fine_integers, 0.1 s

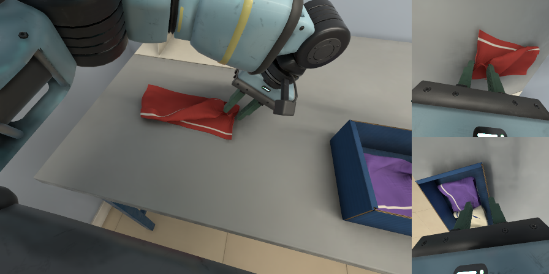R 511 -270 146, 1 1 -100, 100 0 1, 35. L 542 25 33, -1 46 -89, 0 89 46, 28. Base. Head 14 55. Camera 230 18 361, 56 14 -82, 24 -97 0
51145,-27023,14644,22223,22198,163,3536,54189,2538,3288,72,-30409,-7395,2796,0,0,0,2457,9615

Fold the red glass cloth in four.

51122,-27015,14670,22222,22197,172,3536,54161,2327,3544,69,-30396,-7397,3811,2,-8,-3,2461,9613
